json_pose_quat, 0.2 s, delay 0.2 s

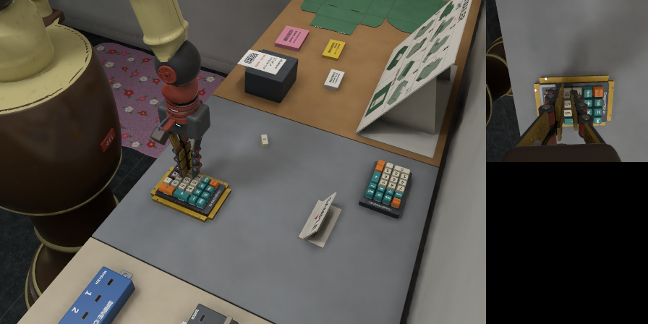R 422 -32 53, -1 0 -100, 98 -17 -1, 10. Base. Camera 708 -622 779, -18 65 -74, 96 27 0
{"arm": {"position": [0.422, -0.032, 0.053], "rotation": [0.002, -0.766, -0.643, 0.002], "gripper": 0.010}, "base": [0.000, 0.000, 0.000]}

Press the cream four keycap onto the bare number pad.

{"arm": {"position": [0.422, -0.032, 0.049], "rotation": [0.003, -0.766, -0.643, 0.002], "gripper": 0.006}}
